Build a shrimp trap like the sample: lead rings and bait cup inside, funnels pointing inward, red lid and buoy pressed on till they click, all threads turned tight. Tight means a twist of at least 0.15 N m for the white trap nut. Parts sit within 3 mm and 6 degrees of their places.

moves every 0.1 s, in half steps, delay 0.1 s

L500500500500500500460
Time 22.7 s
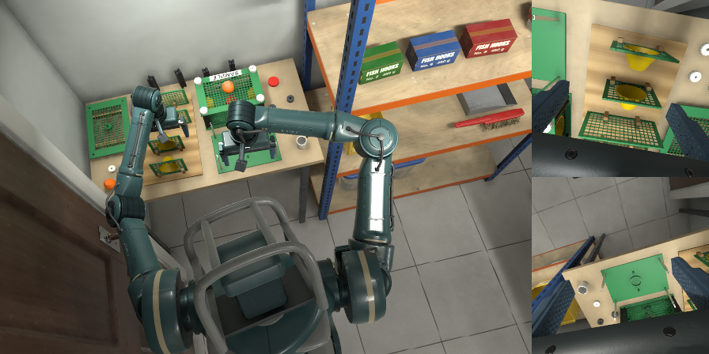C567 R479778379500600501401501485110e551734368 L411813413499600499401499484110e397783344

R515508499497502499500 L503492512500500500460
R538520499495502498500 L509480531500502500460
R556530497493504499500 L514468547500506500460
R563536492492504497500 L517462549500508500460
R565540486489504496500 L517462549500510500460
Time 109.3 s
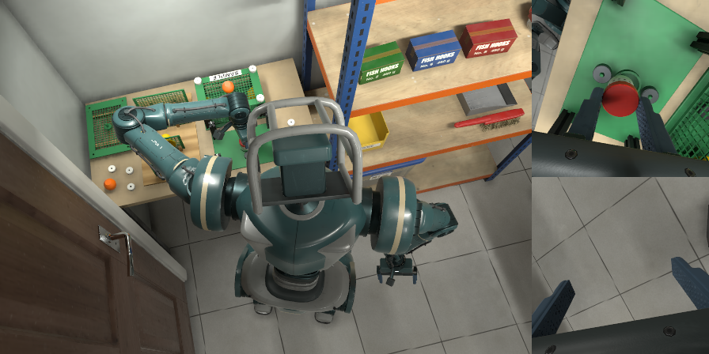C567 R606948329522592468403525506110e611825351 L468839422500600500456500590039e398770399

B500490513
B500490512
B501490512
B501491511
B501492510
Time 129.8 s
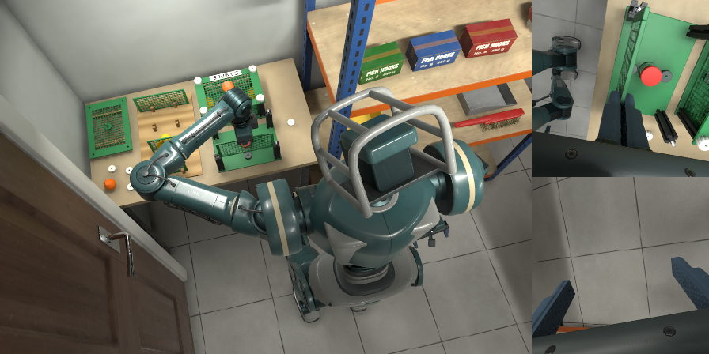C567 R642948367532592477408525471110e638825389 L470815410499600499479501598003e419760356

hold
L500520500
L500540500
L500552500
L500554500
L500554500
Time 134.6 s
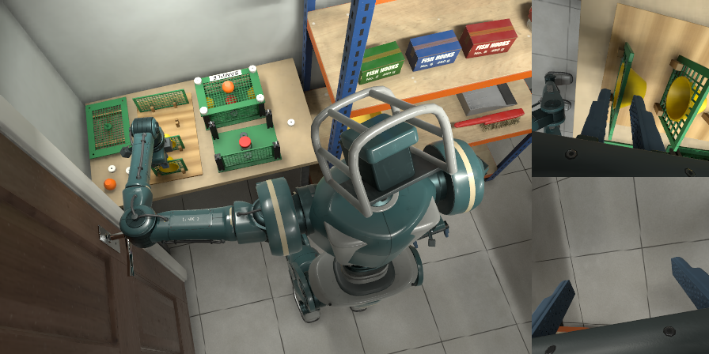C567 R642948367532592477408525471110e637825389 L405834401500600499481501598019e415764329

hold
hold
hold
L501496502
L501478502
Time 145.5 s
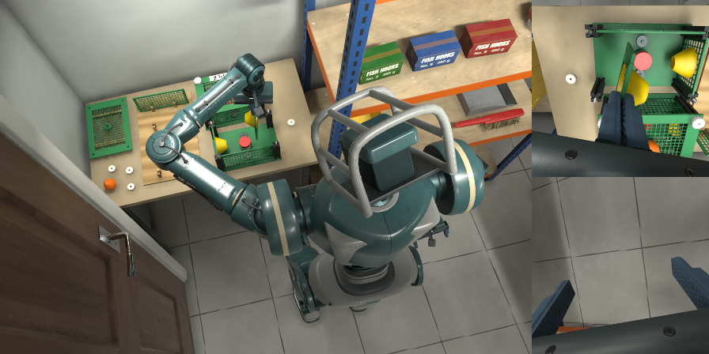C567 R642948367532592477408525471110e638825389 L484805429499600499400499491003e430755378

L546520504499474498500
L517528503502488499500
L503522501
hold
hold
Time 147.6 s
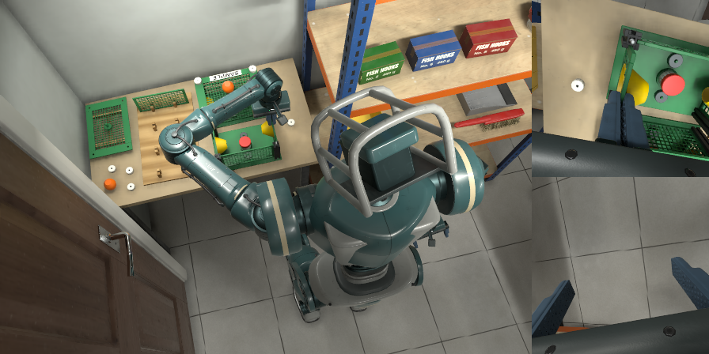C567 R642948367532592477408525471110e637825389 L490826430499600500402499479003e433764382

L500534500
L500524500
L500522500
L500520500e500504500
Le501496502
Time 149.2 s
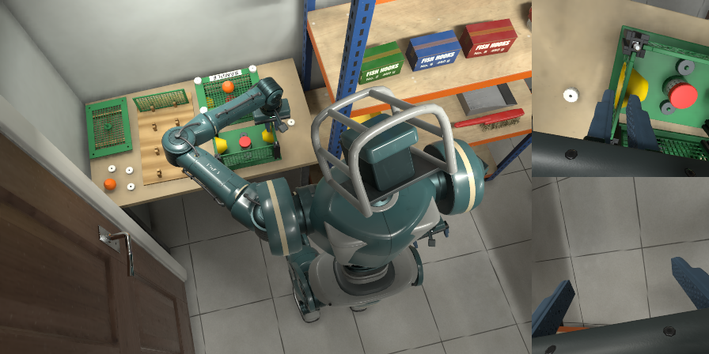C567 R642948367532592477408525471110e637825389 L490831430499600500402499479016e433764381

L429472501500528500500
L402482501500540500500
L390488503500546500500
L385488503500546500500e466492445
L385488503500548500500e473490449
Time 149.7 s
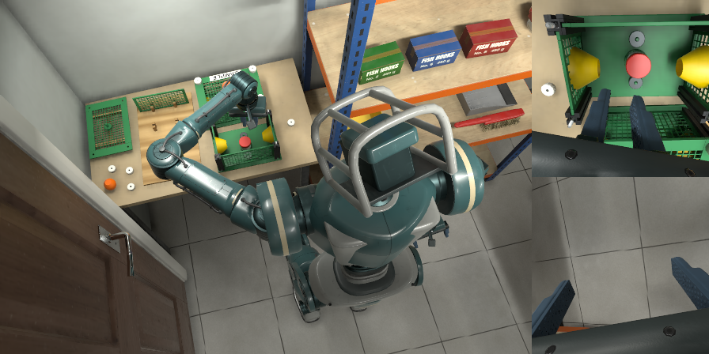C567 R642948367532592477408525471110e637825389 L467825430500600500401500512024e424762367

L385490503500548500500e480492454
L387490502500548500500
L387490502500548500500
L385488503501548502500
L386490504501548502500
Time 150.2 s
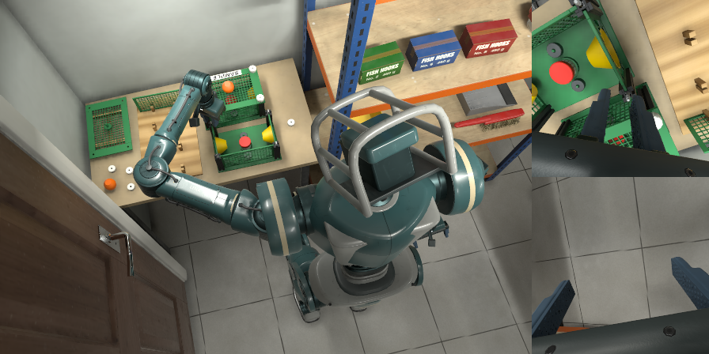C567 R642948367532592477408525471110e637825389 L436822431501600499415501553024e419761357

L385490503501548502500
L387490502501548502500e502492504
L390488503501548502500
L394488505501546502500
L411492504501538502500
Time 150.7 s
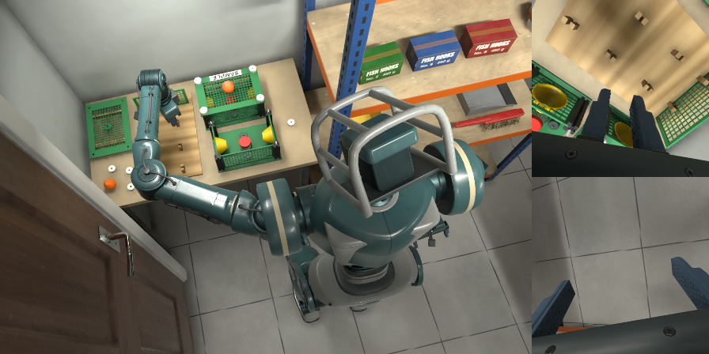C567 R642948367532592477408525471110e637825389 L405818431500600500445500584024e420761359

L436496502501528502500
L464496500500516500500
L487498500
L498500501499502503500
hold
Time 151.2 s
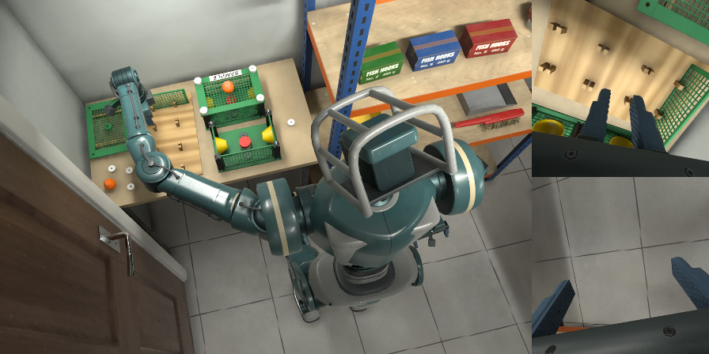C567 R642948367532592477408525471110e637825389 L393817431501600499461501592024e421761362

hold
B500502498
B502508490
B504516480
B506523471
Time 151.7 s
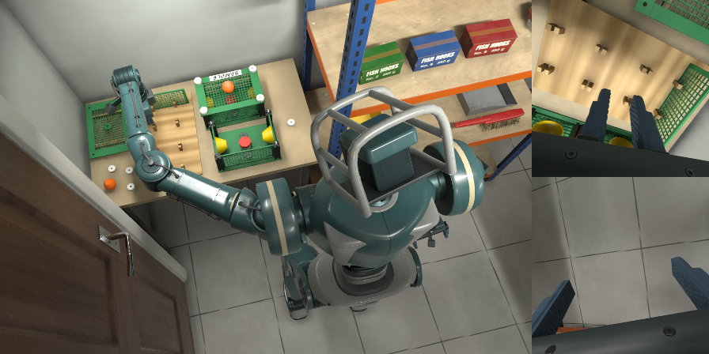C567 R640948366531592477407525473110e636825386 L393817434499600499463500593024e419761366

L498502501 B507528464
B508530460
B509531460
B508529464
B506524469
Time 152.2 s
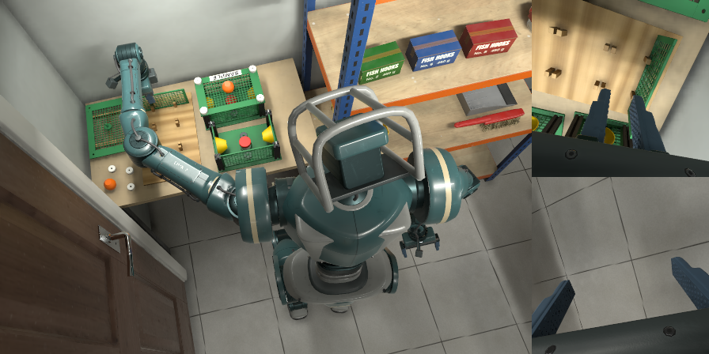C567 R628948354528592473404525486110e626825375 L392817457499600499476501597024e409761385

B504517477
B503509488
hold
hold
hold
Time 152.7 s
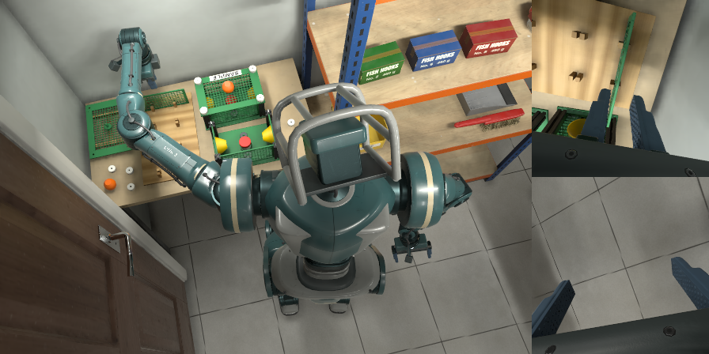C567 R622948350527592471404525492110e623825372 L393818466499600499482501598024e406761392

hold
hold
hold
hold
L500502491
L499504485500498500500
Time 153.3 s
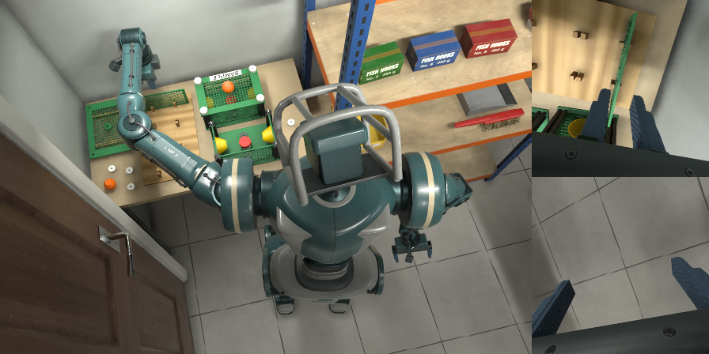C567 R622948350527592471404525491110e623825372 L393818465499600499481501598024e406761391

L498512487
L500518496
L500514500
hold
hold
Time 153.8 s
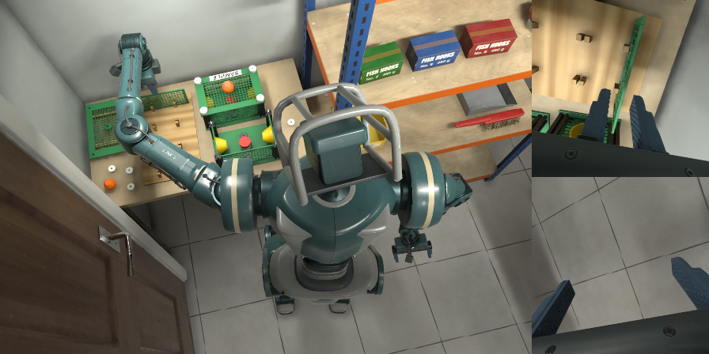C567 R622948350527592471404525491110e623825372 L393820463499600499481501598024e404762389

L501516502
L500534504
L499544507
L499546507
L500540504
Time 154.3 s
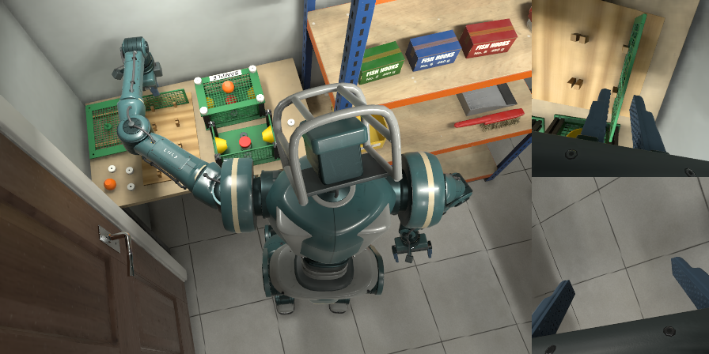C567 R622948350527592471404525491110e623825372 L393828464499600499481501598024e406765391

L499534503
L501528502
L500524500500500500476
L500514500
L500506500
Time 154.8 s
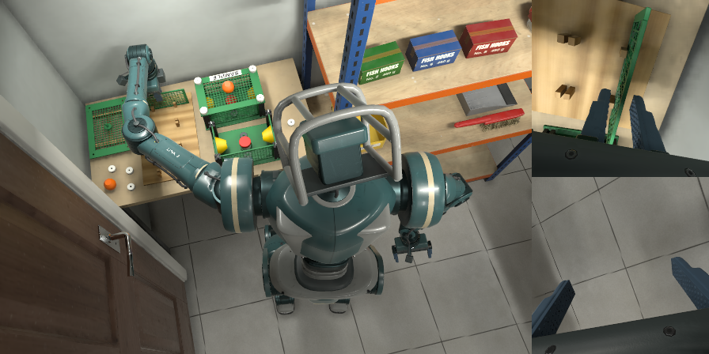C567 R622948350527592471404525491110e623825372 L393836464499600499481501598019e407768392

hold
hold
hold
L500496500
L500478500
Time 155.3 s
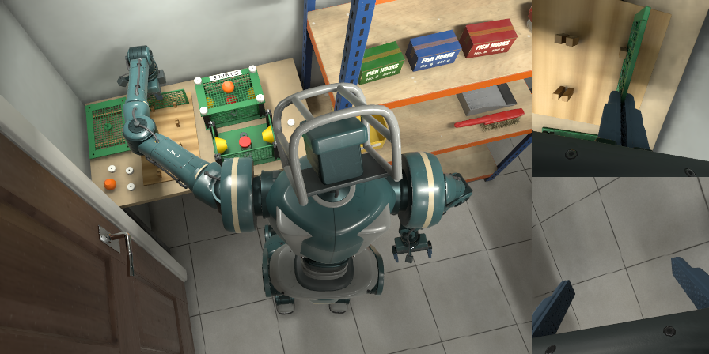C567 R622948350527592471404525491110e623825372 L393836465499600499481501598003e407768392

L500456500
L499438498
L499430498e493466495
L505428497
L513430496
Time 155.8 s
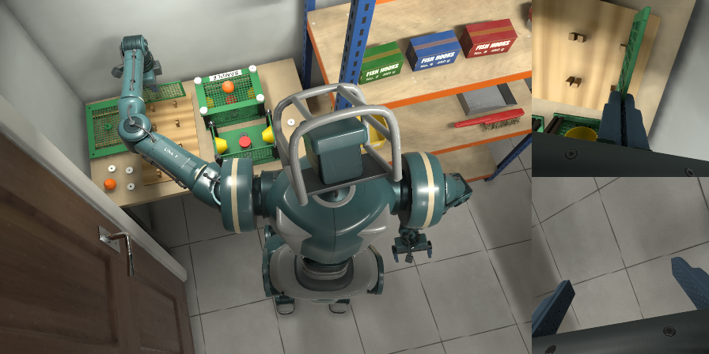C567 R622948350527592471404525491110e623825372 L393820464499600500481500598003e405761391

L534438488
L558448478
L585464469
L604478462
L613486458499498498500
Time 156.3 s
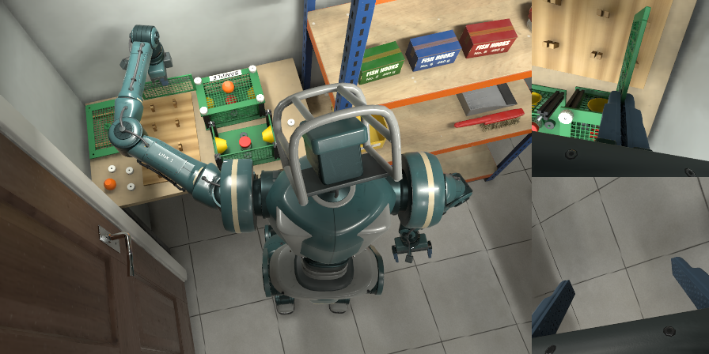C567 R622948350527592471404525491110e623825372 L411808458499600500481500598003e401758384

L617490456e495492489
L615490457
L616490459
L617490461497498499500
L616490459
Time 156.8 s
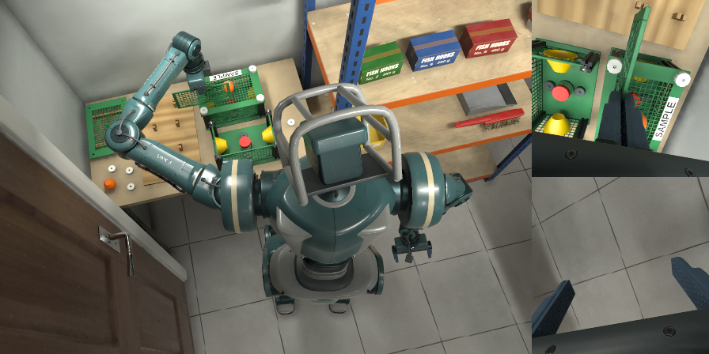C567 R622948350527592471404525491110e623825372 L442805447499600500479500598003e402757385

L608494461
L593502468e523488533
L565516477
L537530489
L515538495
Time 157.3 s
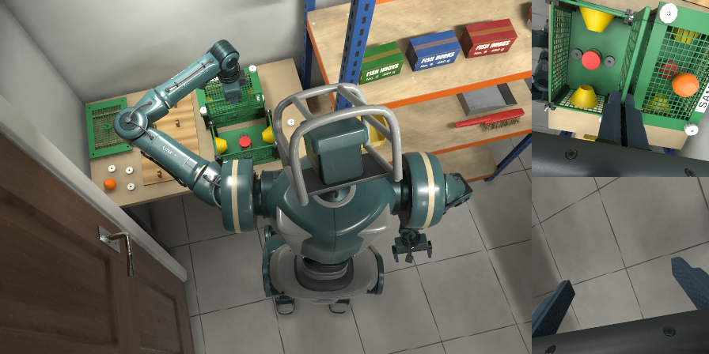C567 R623948350527592471404525492110e623825372 L463807440499600499479501598003e406756392

L504536500
L500522500
hold
hold
hold
L500508500
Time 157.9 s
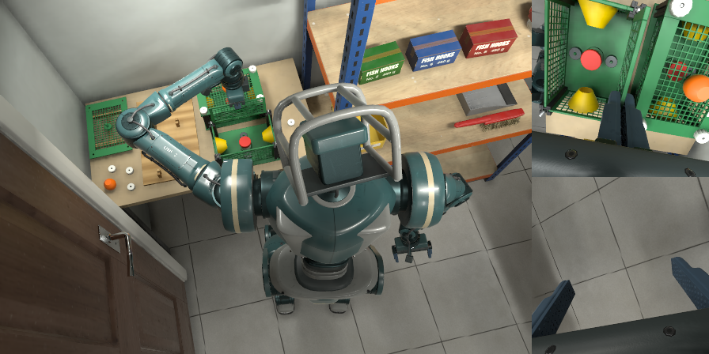C567 R622948350527592471404525491110e623825372 L464812439500600499479501598003e406758392

L500516500503498501500
L500518500
L501514502500500500500
L501508502
L500504500
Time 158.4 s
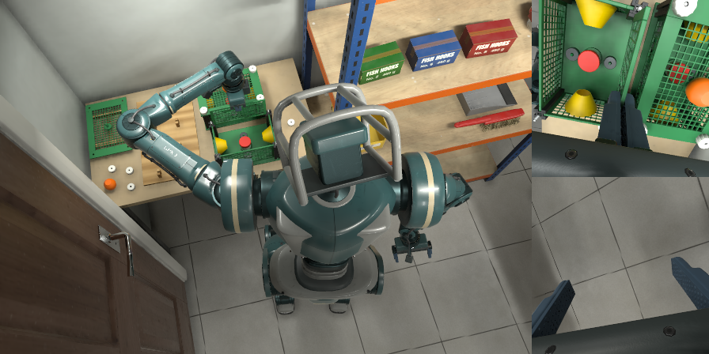C567 R622948350527592471404525491110e623825372 L464816440499600500478500598003e406759392

hold
hold
L500518500
L500538500
L500552500
L500556500
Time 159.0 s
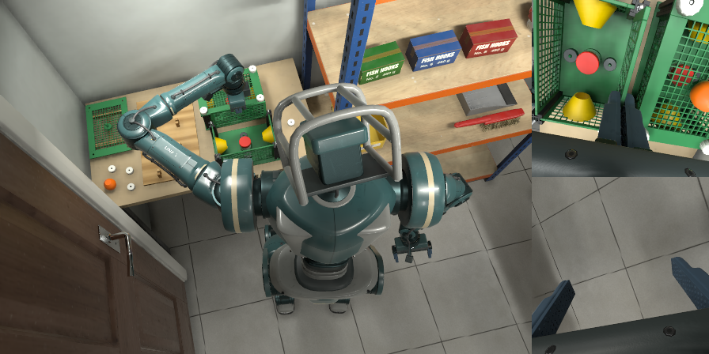C567 R622948350527592471404525491110e623825372 L464821439500600500478500598003e406762392

L500554500
L501548502
L501536502
L500526500
L500520500
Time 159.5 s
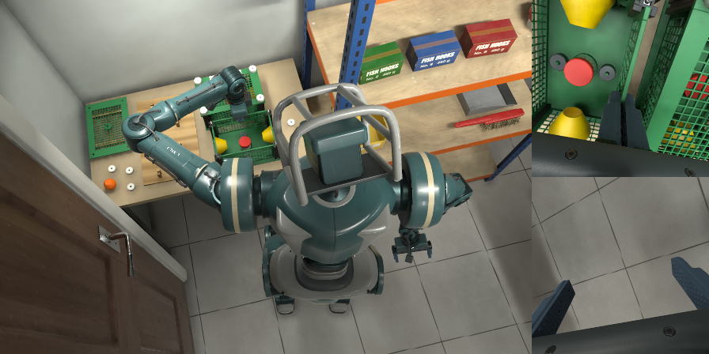C567 R622948350527592471404525491110e623825372 L464834440500600500478500598003e407767393

L500518500
L500510500
hold
L500502500
hold
L500502500500500500513
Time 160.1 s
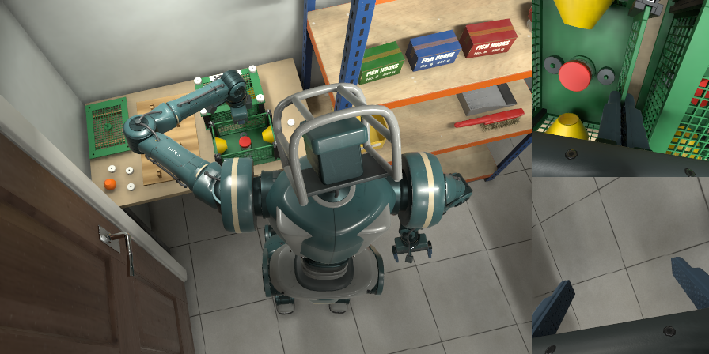C567 R622948350527592471404525492110e623825372 L464836439500600500478500598003e407767393

Le501494502
hold
hold
L500496500
L500476500
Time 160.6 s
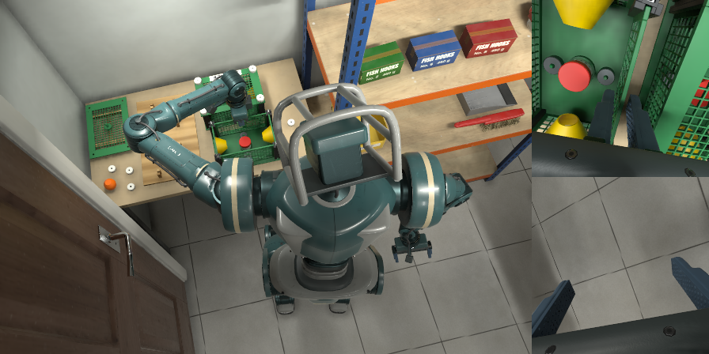C567 R622948350527592471404525491110e623825372 L464837439500600500478500598016e407767393

L500454500
L494440501
L479436503501502502512
L449450509502508504500
L420470515502514504500
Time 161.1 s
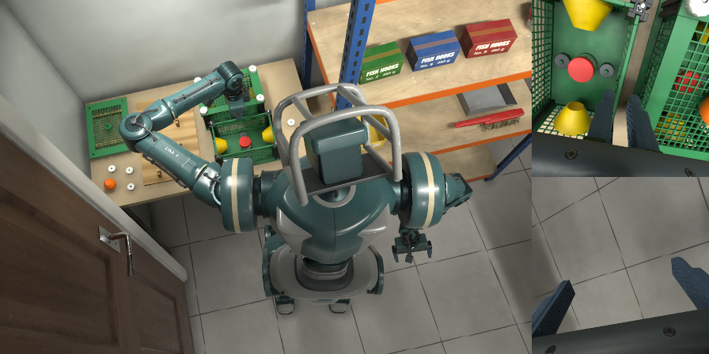C567 R622948350527592471404525491110e623825372 L461823440499600501480499598020e404762389

L396492520502518504500
L384508523503520505500e476496452
L378514524504520507500e479496457
L376514525504520507500
L377516522502522508500
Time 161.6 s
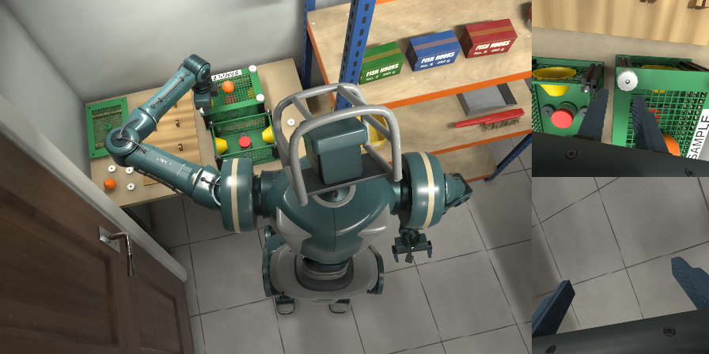C567 R622948350527592471404525491110e623825372 L431823446495600503497497600028e398762378

L378516520502522508500
L376516516504522507500
L376516512504522507500
L376516505502524508500
L377516500503524510500
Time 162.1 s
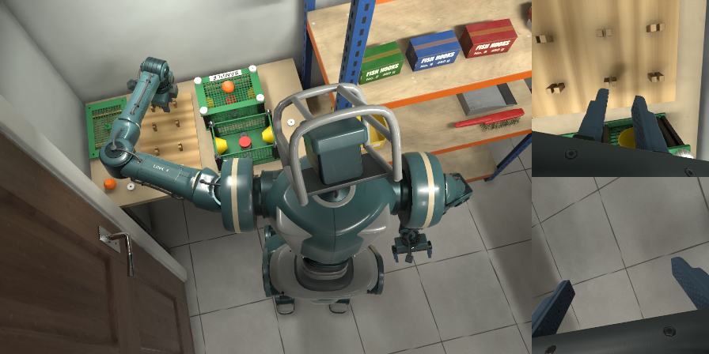C567 R622948350527592471404525491110e623825372 L398827450490599506517496598028e396763372

L377516494503524510500e495498489
L377518489501526511500
L378518486501526511500
L381518485501526511500
L384518486501524511500
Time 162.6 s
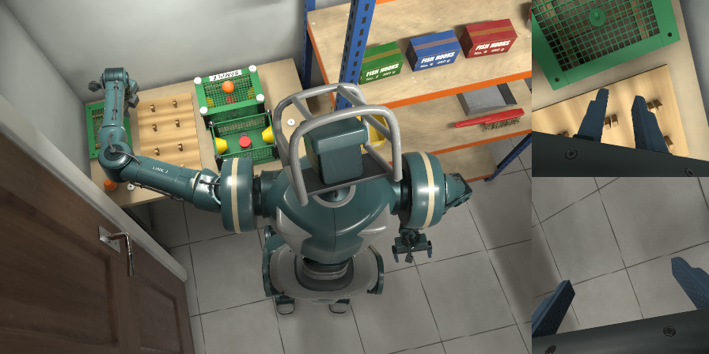C567 R622948350527592471404525491110e623825372 L364832447483598510540498592028e396765372

L397520486500522509500
L433528491501516506500
L470534499
L493524504501502502500
hold
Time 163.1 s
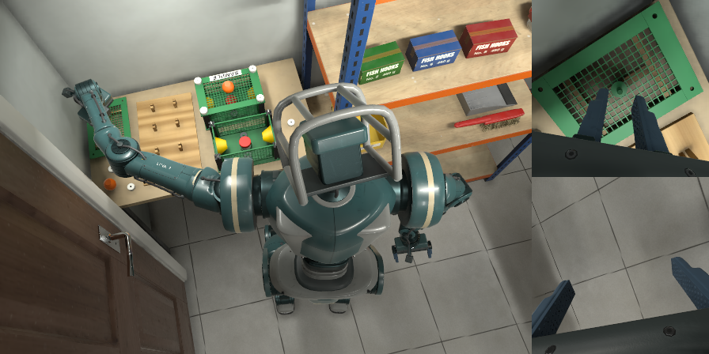C567 R622948350527592471404525491110e623825372 L345839444480597512552500585028e398769377

hold
L500500500
hold
L500504500
L501516502498500501500
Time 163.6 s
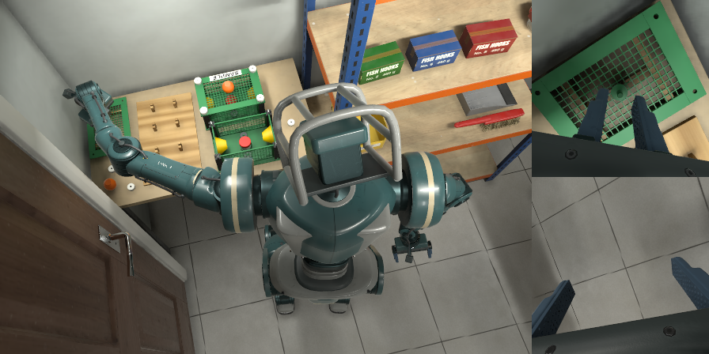C567 R622948350527592471404525491110e623825372 L345839444479597513552500585028e398769377

L501528502
L501532502
L500530500
L500526500
L500522500
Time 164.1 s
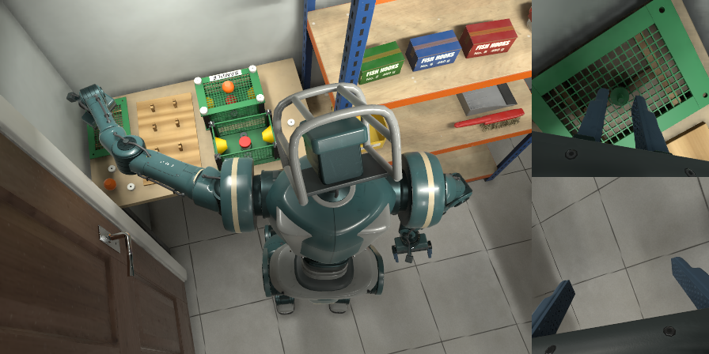C567 R622948350527592471404525491110e623825372 L345846444479597512552501585028e400773380

L498512501
L500506500500500500472
hold
hold
hold
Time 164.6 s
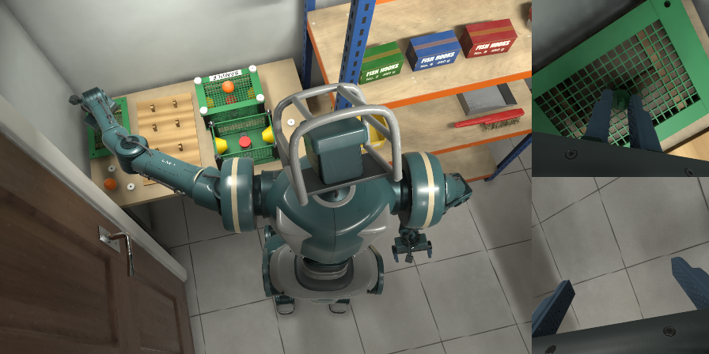C567 R622948350527592471404525491110e623825372 L345849444479597512552501585010e401774381

hold
hold
L500496500
L500478500
L500458500e490470489
L502442499e487468482
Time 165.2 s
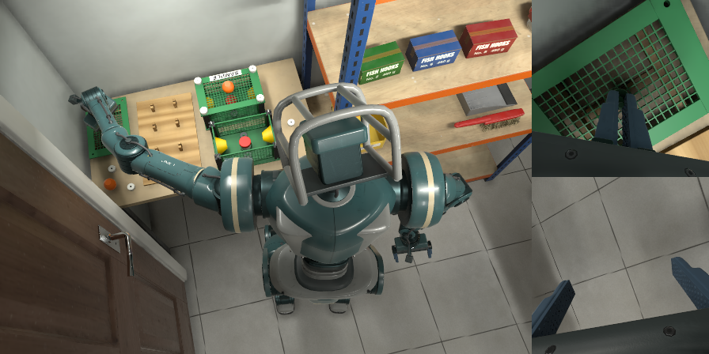C567 R622948350527592471404525491110e623825372 L345846444479597512552501585007e400771380

L504434500e487470478
L515434499499494498500
L531438500499486498500
L562454499500474496500
L591468500499464494500
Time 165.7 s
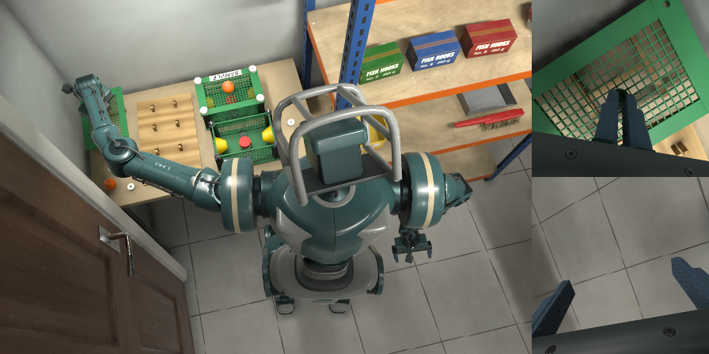C567 R622948350527592471404525491110e623825372 L350829445479597510546501589007e396764372

L607480501499456494500
L615486499497452495500
L616488496497452495500
L617488498497454495500e500492509
L617490494498454496500e503492512
